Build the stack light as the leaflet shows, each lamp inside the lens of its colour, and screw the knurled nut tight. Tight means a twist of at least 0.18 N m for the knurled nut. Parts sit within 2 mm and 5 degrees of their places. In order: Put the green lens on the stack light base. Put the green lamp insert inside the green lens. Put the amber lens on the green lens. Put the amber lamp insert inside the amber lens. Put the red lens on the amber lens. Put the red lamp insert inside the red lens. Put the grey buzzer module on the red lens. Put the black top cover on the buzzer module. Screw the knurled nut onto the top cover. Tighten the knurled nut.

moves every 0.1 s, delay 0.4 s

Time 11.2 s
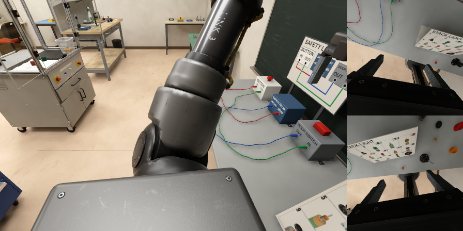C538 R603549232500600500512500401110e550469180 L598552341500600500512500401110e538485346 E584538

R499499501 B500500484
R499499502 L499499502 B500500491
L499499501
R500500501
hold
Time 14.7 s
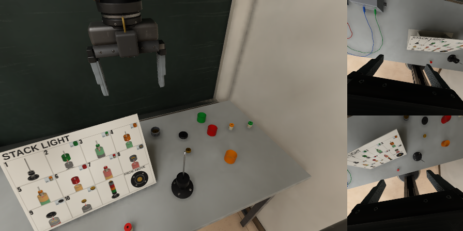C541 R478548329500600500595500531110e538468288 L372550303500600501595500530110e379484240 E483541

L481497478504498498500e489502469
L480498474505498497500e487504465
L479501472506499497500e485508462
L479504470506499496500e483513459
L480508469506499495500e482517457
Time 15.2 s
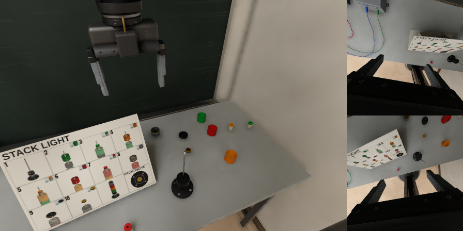C541 R478548329500600500595500531110e538468288 L365549297502600505594496533110e374485229 E483541

L483513469507500493500e481522456
L486518470508502492500e481528455
L491522473509503492500e481535456
L497527477510505491500e480541460
L504531484510507490500e480546465
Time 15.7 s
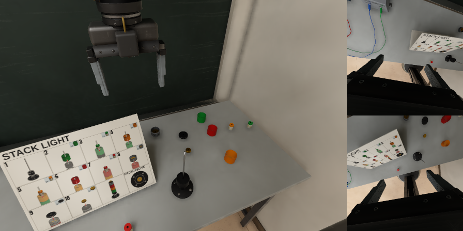C541 R478548329500600500595500531110e538468288 L355551282509598517593486534110e365493208 E483541

L511533491511509489500e481550472
L518534499512511489500e481555479
L524533506512513490500e482558488
L530531514513514490500e483559498
L537526522514516490500e484559508
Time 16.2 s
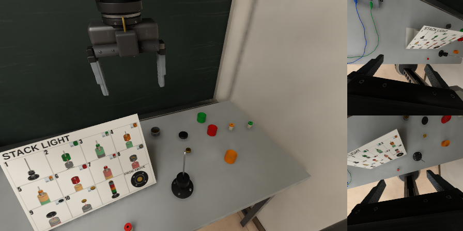C541 R478548329500600500595500531110e538468288 L354566270530589534591463519110e355515188 E483541

L543520527515518490500e486555517
L549515531515520491500e488552528
L556509533515521493500e490548537
L561503533515523495500e492540546
L564497531515524496500e495531552
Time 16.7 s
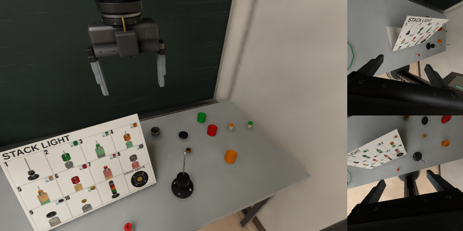C541 R478548329500600500595500531110e538468288 L368580277552574542585448488110e347544188 E483541

L566491528515525498500e499521556
L567488522515525499500e502513556
L566486516515525501500e504504558
L565485511514525503500e508497560
L561485505514524504500e510491558
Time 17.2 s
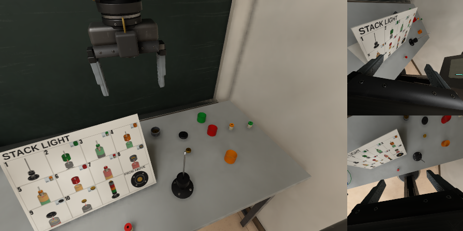C541 R478548329500600500595500531110e538468288 L398582293574558533565450443110e343564213 E483541

L558486500513523505500e513485553
L553489496512522506500e515479548
L547491492511521507500e516476545
L542493490510520508500e518473542
L536496489509517508500e518473535
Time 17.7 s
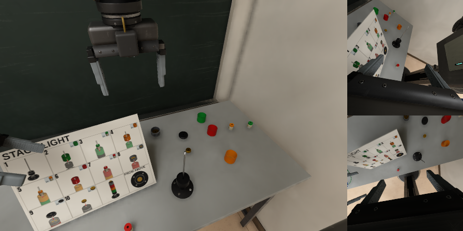C541 R478548329500600500595500531110e538468288 L431575300582556512533471410110e347562242 E483541

L531498488508516508500e518471530
L525500488507514507500e517475524
L520500489506512506500e516477519
L516501491505510506500e515478516
L512501492504508506500e513480513
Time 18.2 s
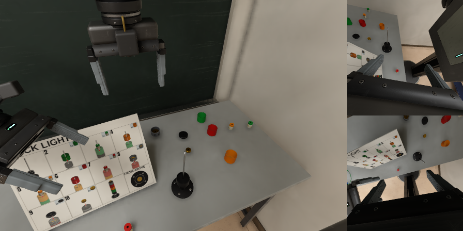C541 R478548329500600500595500531110e538468288 L455572295574567494499492400110e356548263 E483541

L509501494503507504500e511486510
L506501496502505503500e508490507
L504501498e505494504
hold
L500500499
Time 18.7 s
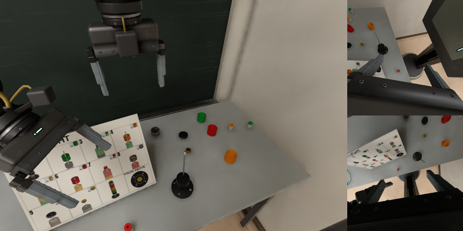C541 R478548329500600500595500531110e538468288 L462572291565575488483499401110e363537271 E483541

hold
hold
hold
R500500500500522500500 L501509500500500500496
R500500500500544500500e506506517 L500520500500500500487
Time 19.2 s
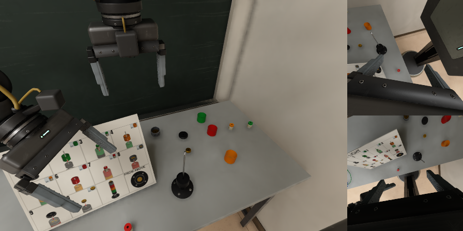C541 R478548329500600500595500531110e538468288 L464573290563576487480500402110e364536272 E483541

R500500500500555500500e507510525 L500533500
R500500501500556500500 L500543501500501500490
R500500501500556500500 L500550501
R500500500500555500500 L500552500501500500490
R500500498500556500500 L500554499
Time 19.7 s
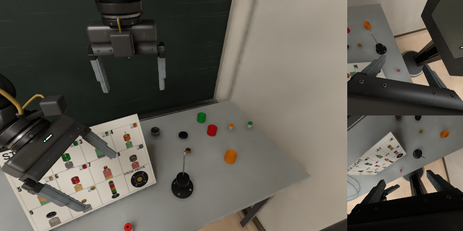C541 R478548329500600500600500492110e539470294 L464578290563576487480500402097e364541273 E483541

R500500499500556500500 L500554499500500500489
R500500500500555500500 L500553500e502534499
R500500501500555500500 L500554501500500501491e502533497
R501500500500555500500 L500553500e503534496
R501500499500555500500e499504506 L500552500501499501492e504534494
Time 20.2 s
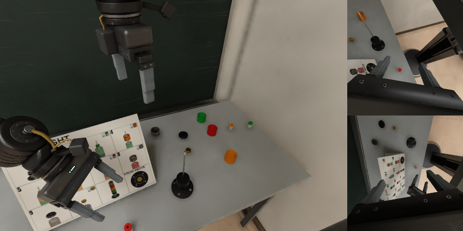C541 R478548328500600500546500411110e540474301 L464604290563576486479500402070e364560274 E483541

R500500499500556500500e499502502 L500549500
R500500499500556500500e498500500 L500543499500500500495
R500500500500555500500e499500500 L500535500500500500500
R500500500500555500500e499500500 L499527500
R500500500500556500500e499500500 L500518500
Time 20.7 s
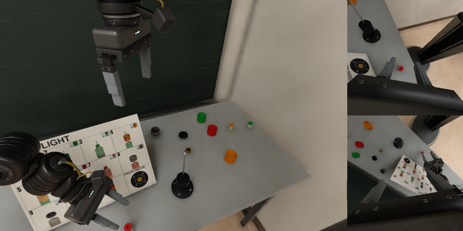C541 R478548329500600500451500413110e540477305 L464632290563577486479500402049e366577272 E483541

R500500500500556500500e500500500 L500511500
R500500500500555500500e500500499 L501505500
R501500499500556500500e500500499 L500502500
R501500499500556500500e501500499
R501501501499553500500e501501502
